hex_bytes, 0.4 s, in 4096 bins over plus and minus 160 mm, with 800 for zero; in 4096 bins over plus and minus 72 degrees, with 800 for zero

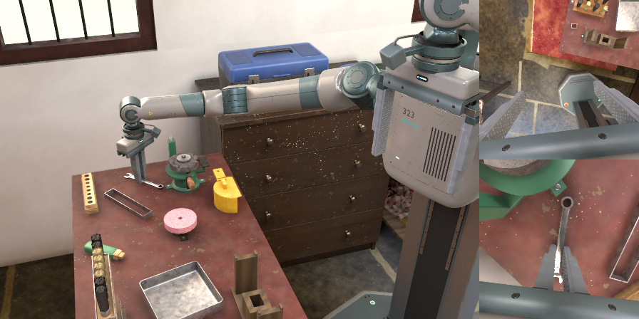R -348 960 1443, 0 100 0, -53 0 -85, 13. L 269 426 672, 0 100 0, -61 0 79, 128. Base. Camera 972, -1 52 85, 100 1 0

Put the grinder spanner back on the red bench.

8057FB7CA8017FE809C8E800800800800800800000800800800
